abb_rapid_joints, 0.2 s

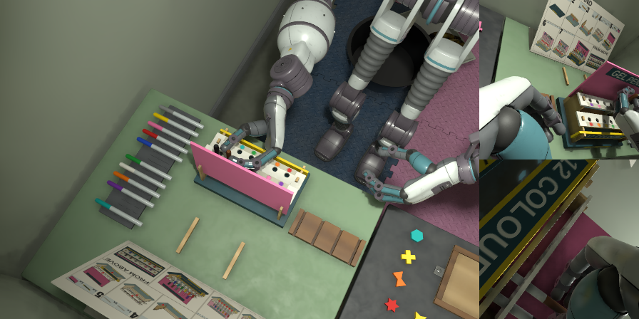R joints -1 15 -11 121 -40 -11 -46, 609 -206 164, 88 -47 10, 48 88 -3, 19, tips 21 39 153, 30 77 155, 5 78 155. L joints 0 21 0 133 57 -70 49, 441 86 163, -12 -88 -47, -95 -3 31, 40, tips 21 -28 153, 30 -88 155, 6 -88 154. Torso joints 526. Camera 927 47 1147, -30 -22 -93, -57 82 -1
T_ROB_R: MoveAbsJ [-1.0,14.6,-11.3,120.5,-39.8,-11.1,-45.6], vmax, fine, tool0;
T_ROB_R: g_MoveTo 18.6;
T_ROB_R: Set_thumb [21.5,38.5,153.0];
T_ROB_R: Set_index [30.0,77.3,154.6];
T_ROB_R: Set_middle [5.4,77.6,154.9];
T_ROB_L: MoveAbsJ [-0.3,20.7,0.4,132.7,56.8,-69.5,48.6], vmax, fine, tool0;
T_ROB_L: g_MoveTo 40.0;
T_ROB_L: Set_thumb [21.5,-27.8,153.1];
T_ROB_L: Set_index [30.0,-88.2,154.8];
T_ROB_L: Set_middle [5.7,-88.2,154.5];
Set_torso [525.8];

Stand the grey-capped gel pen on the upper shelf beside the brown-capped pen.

T_ROB_R: MoveAbsJ [-1.0,14.5,-11.3,120.5,-39.8,-11.1,-45.6], vmax, fine, tool0;
T_ROB_R: g_MoveTo 22.8;
T_ROB_R: Set_thumb [21.5,36.5,153.0];
T_ROB_R: Set_index [30.0,79.3,154.7];
T_ROB_R: Set_middle [5.4,79.3,154.9];
T_ROB_L: g_MoveTo 40.2;
T_ROB_L: Set_thumb [21.1,-27.1,153.1];
T_ROB_L: Set_index [29.9,-87.7,154.8];
T_ROB_L: Set_middle [5.7,-87.8,154.4];
